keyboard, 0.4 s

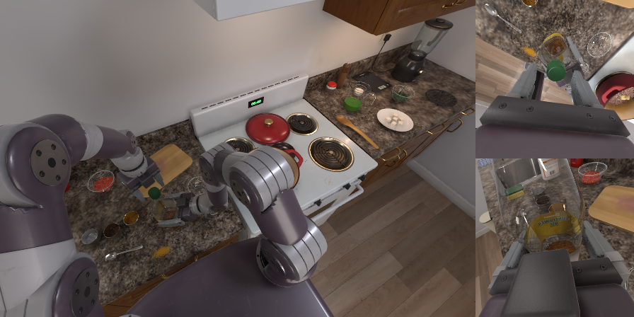R -275 777 331, -93 36 -1, -1 1 100, 94. L -278 601 329, 0 100 1, 66 -1 75, 62. Camera 1803, 0 80 60, 100 0 0

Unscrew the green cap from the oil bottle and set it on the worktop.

R> a3 f1 j1 x3 L> f15 e6 x3
